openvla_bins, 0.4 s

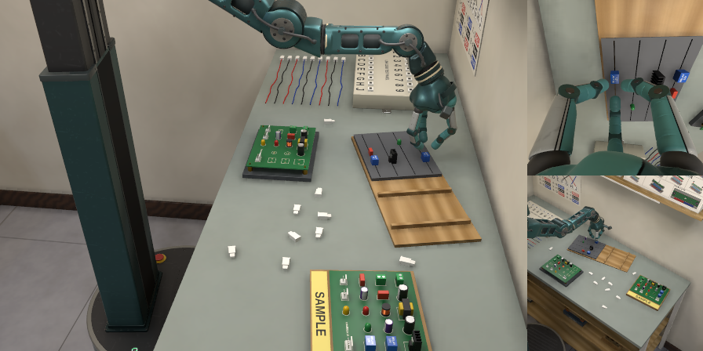R 376 -79 1287, 3 83 55, -89 -23 40, 22, tips 0 -20 153, 16 10 152, -17 10 152. Base. Camera 715, -4 -84 -55

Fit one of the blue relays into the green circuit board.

128 130 130 127 128 128 39 128 128 128 128 128 128 128 128 128 128 128 128
